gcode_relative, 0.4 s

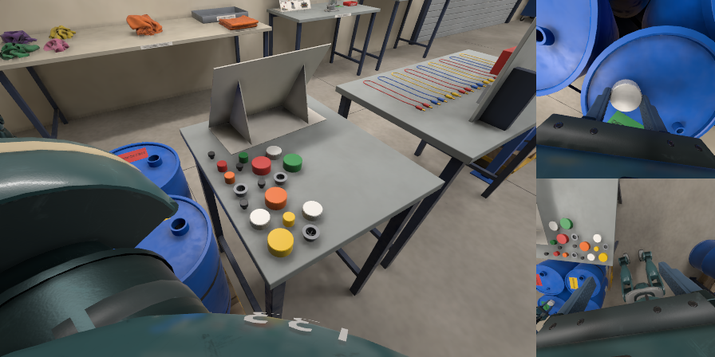R 414 46 478, 0 0 -100, 0 -100 0, 110. L 44 804 27, 0 -1 -100, -100 -7 0, 50. Base. Head 40 44. Camera 92 52 500, 55 46 -69, 64 -77 0

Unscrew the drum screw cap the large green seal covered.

T2 G91 G1 X0.0 Y0.0 Z0.0 A0.0 B0.0 C11.5 S39.1
